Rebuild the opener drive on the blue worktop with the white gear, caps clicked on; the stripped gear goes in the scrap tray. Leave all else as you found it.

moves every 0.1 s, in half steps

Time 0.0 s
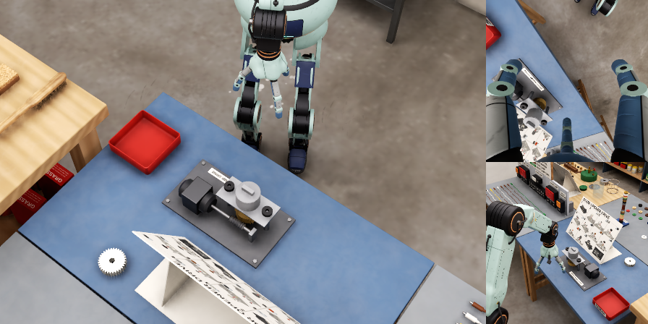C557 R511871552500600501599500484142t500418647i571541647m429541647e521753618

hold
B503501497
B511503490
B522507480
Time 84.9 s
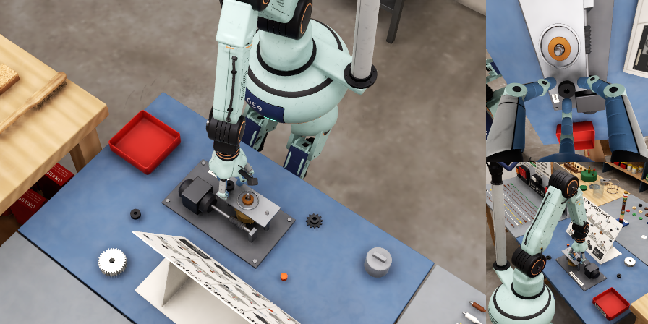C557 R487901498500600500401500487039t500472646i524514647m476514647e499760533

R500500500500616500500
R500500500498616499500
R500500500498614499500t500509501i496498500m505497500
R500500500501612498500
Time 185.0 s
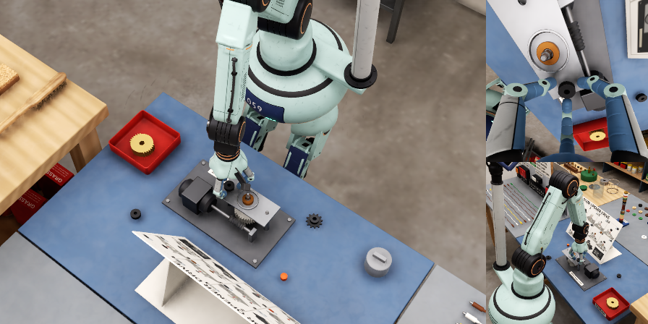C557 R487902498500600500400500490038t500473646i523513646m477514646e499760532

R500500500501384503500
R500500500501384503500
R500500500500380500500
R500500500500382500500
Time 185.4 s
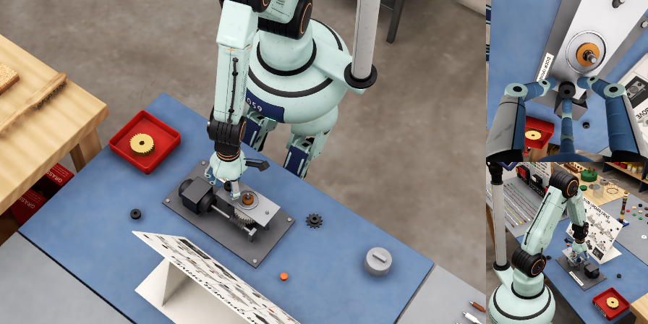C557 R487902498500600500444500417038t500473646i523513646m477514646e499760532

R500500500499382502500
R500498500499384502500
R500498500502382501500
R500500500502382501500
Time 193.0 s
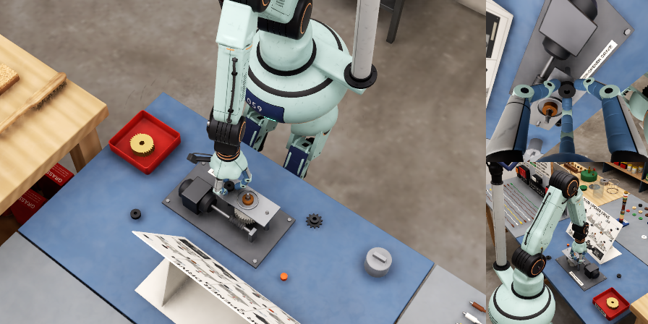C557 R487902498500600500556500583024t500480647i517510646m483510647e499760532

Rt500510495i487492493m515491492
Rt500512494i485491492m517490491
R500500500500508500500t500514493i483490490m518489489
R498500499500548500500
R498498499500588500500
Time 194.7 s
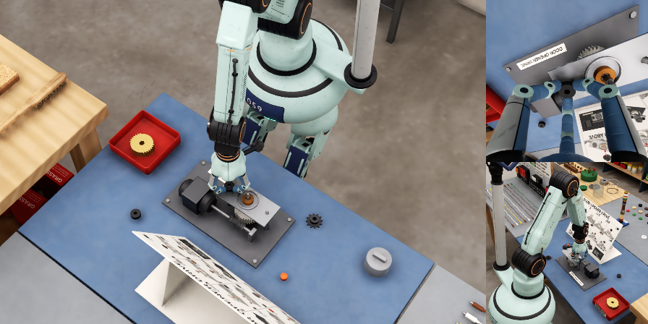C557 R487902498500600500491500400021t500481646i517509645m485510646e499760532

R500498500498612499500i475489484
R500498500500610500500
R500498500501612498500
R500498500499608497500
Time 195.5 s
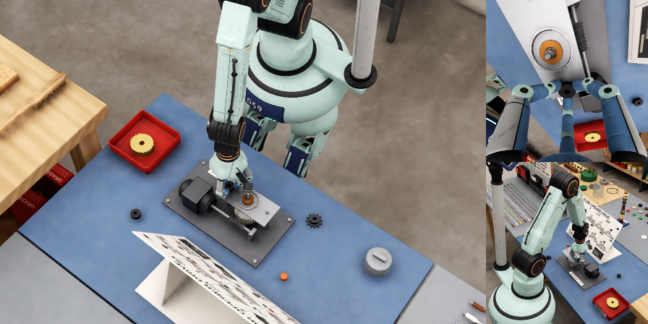C557 R487902498500600500400500494021t500481646i517508645m485510646e499760532

R500498500500572500500t500515493i478494489m517484488
R500498500500572500500t500517491i475493486m519482486
R500500500500478500500t500518491i473493485m519481485
Ri473494485m518480485
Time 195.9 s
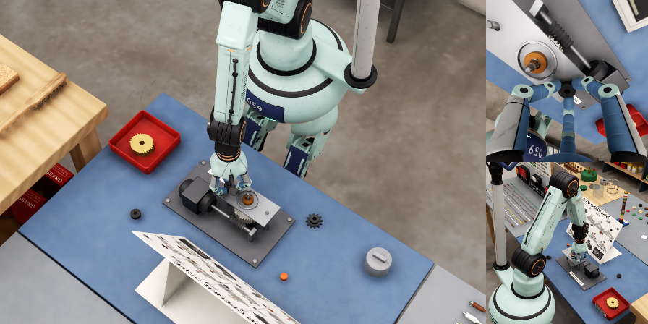C557 R487902498500600500407500538021t500481645i518507645m486512646e499760532

hold
Ri476491486m522483485
hold
Rt500511495i485495493m514489492
Rt500502499i497499499m502498499
Rt500498500i501501500m498501500
Rt500496500i503502500m497501500
Rt500493500i505504500m493503500
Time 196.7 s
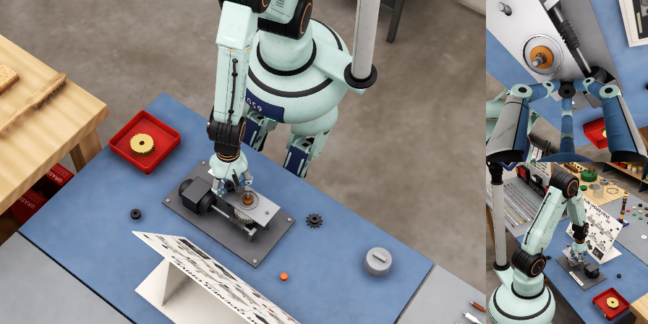C557 R487902498500600500402500518026t500479646i518510646m482511646e499760532

Rt500492500i507505500m493504500
Rt500495500m495503500
Rt500498501i503502501
R500494500
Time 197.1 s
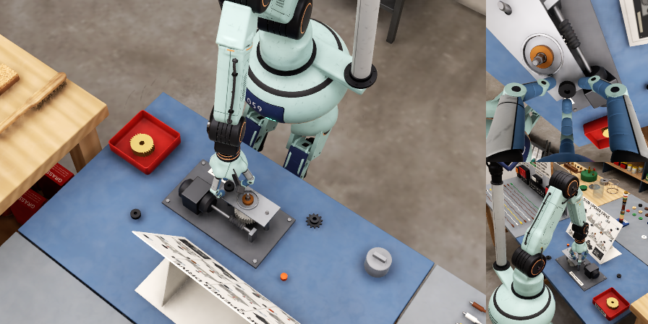C557 R487902498500600500402500518040t500472646i524515646m476514646e499760532

R500482500
R500466500
R500452500
R490448499500488500500
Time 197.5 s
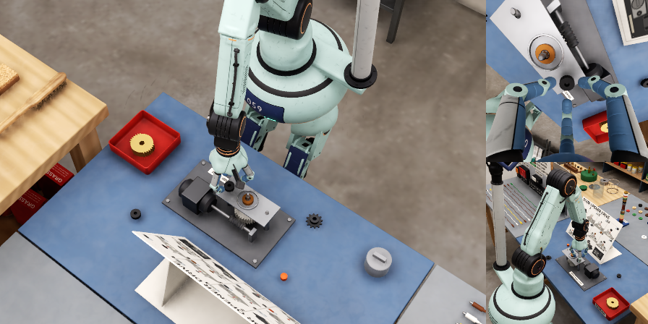C557 R487897498500600500402500518040t500472647i524515647m476514646e501756537

R464456494500458500500
R438470490500428500500
R419486490502404501500
R411498489501394503500
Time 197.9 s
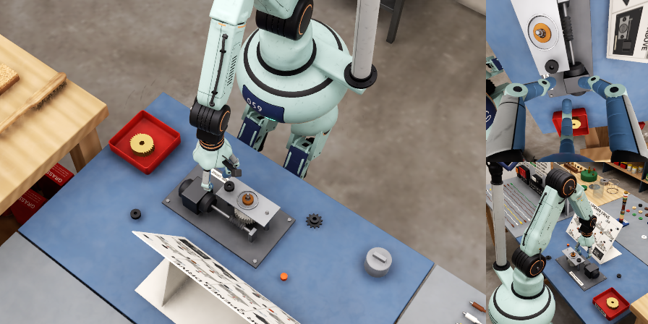C557 R476888496500600500404500471040t500472647i524515647m476514646e498755541

R407500488501390503500
R405500487501388503500
R405500487499388502500
R408502486499388502500
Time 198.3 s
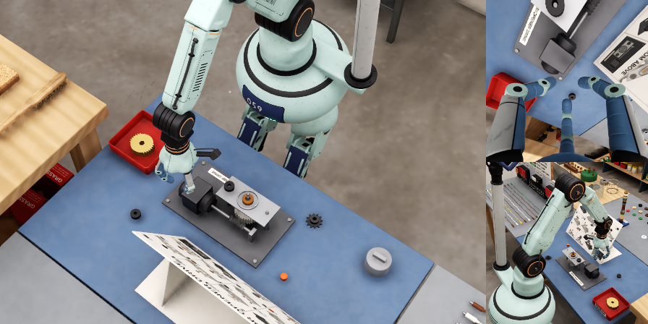C557 R455888493501600500457500410040t500472647i524515647m476514646e489760539

R410502486501390503500
R407508488501390503500
R407520488499388502500
R415542488499398502500
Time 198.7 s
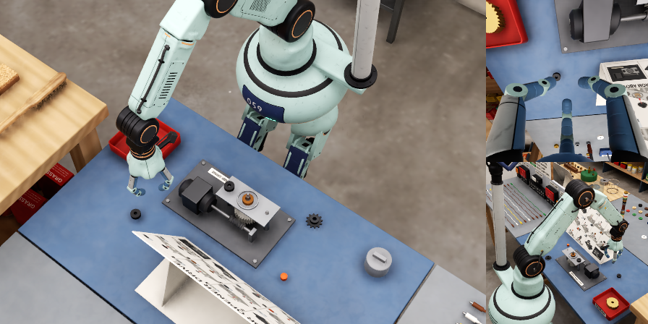C557 R435890491501600500537500407040t500472647i524515647m476514646e478768536

R432568490499416504500
R454588493499442504500
R476596496499470502500
R492590499499488502500
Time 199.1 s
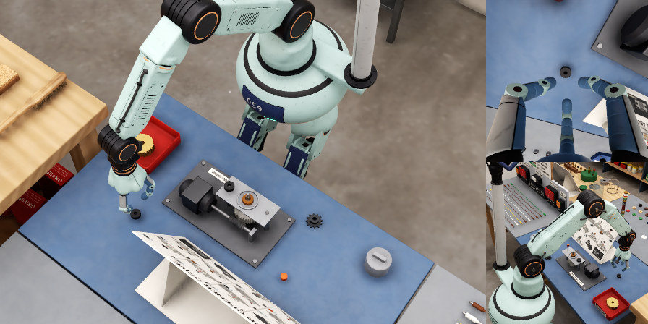C557 R424907489501600500574499433040t500472647i524515647m476514646e468782530

R500568500
R502542501
R502520501
R500506500
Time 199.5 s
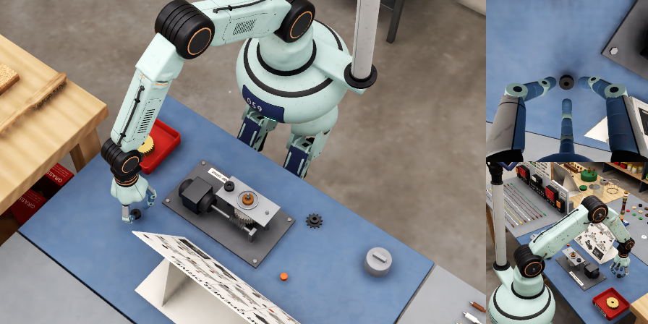C557 R424918489500600500575500434040t500472647i524515647m476514646e465788527

hold
hold
hold
R500514500502500501500
R500528500t500505500i496497500m504498500
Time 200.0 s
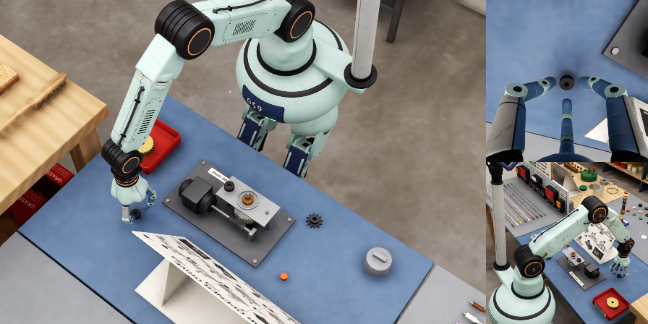C557 R424918489500600500575500434040t500472647i524515647m476514646e465789526

R501530498
R500526500t500505500i495497500
R500516500t500505500i495497500m504498500
Rm504498500
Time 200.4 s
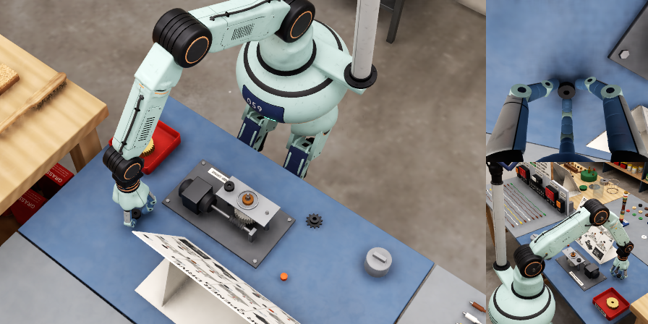C557 R424924489500600501575500434030t500478647i519512647m480512646e463793525

R500500500t500501500i499499500m501500500
Rt500505498i494496497m505497498
R500498500t500509496i488493494m511494495
R500480500t500514494i483490491m516490492
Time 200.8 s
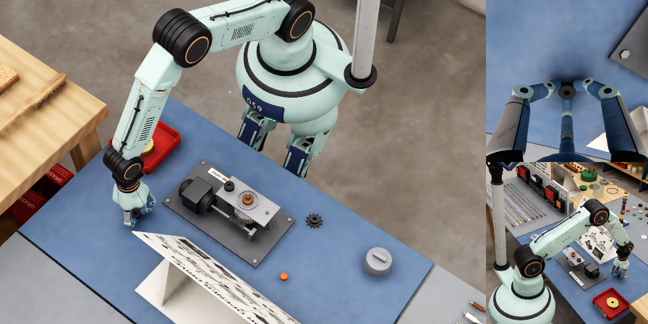C557 R424924489500600500575500434023t500481646i516510646m482510646e463793525

R500458500m515491492
R500432500500498500500t500512495
R504414499500496500500
R518404498500488500500t500511495i486492493m514492493
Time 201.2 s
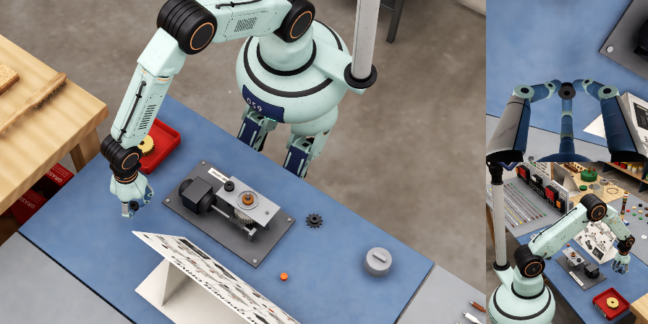C557 R424911489499600500576500435022t500482646i516509646m483510646e467784528

R535410495501478498500
R559428493501462498500
R579448491503448499500
R592470489502438501500
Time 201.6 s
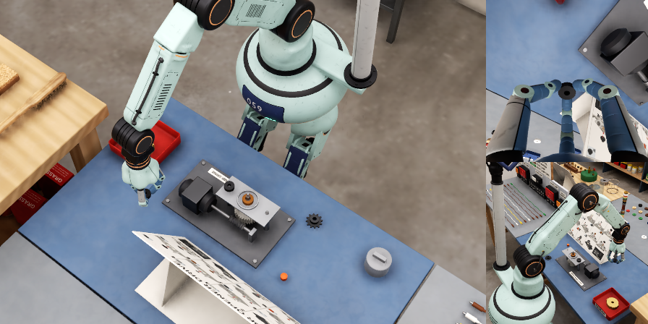C557 R436895488500600500591500457022t500482646i516509646m483510646e478770532

R601488488500434500500t500510495i487492493m513493493
R605498489501432498500
R603500488501432498500
R603500488501432498500t500511495i486492492m514492493
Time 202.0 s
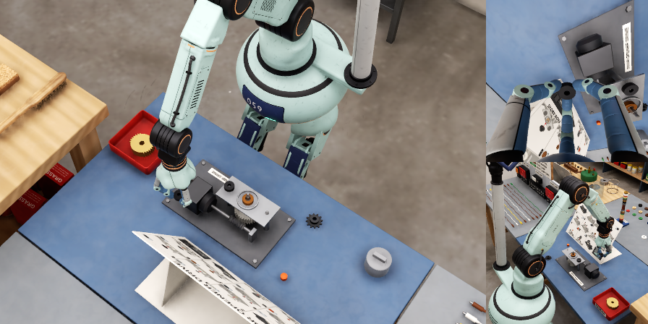C557 R456893485500600500600500501022t500482646i516509646m483510645e489764532

R602500490500434500500i485492492
R603500488500434500500
R604500486501432498500
R603500488501432498500
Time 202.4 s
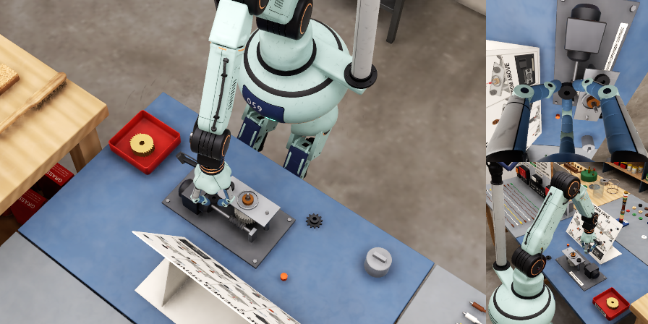C557 R480893482499600500584500554022t500482646i516509646m483510645e499761531

R605500489501432498500
R602500490501434498500
R599500489500436500500
R584504490498446499500
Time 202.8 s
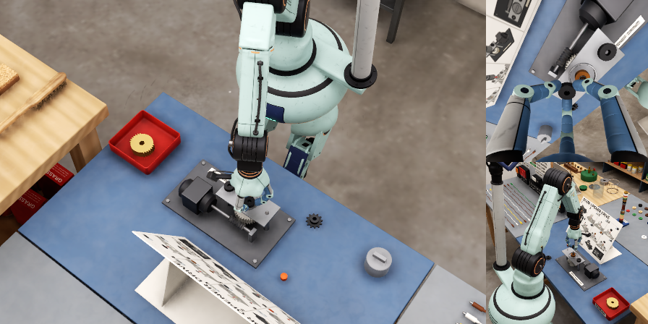C557 R503893480499600501547500588022t500482646i516509646m483510645e508760529

R566510493499458497500
R537520498501476498500
R513524498
R503518499501498498500
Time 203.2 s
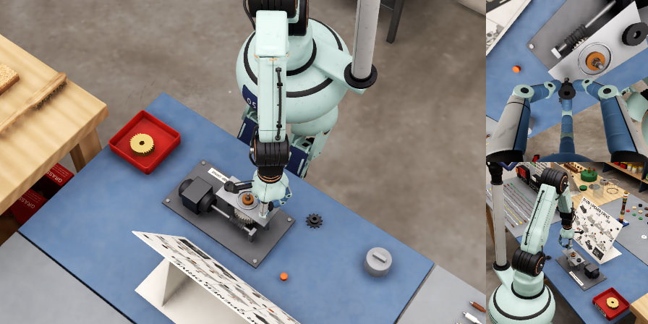C557 R512896479499600500528500596022t500482646i516509646m483510645e512762526

R500508500
hold
hold
hold
R500506500
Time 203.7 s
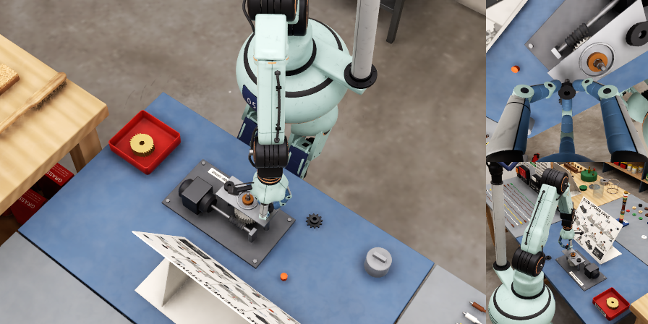C557 R512898479500600501527499596022t500482646i516509646m483510645e512762525

R499514497
R499518497
R500514500500508500500
R500510500500548500500
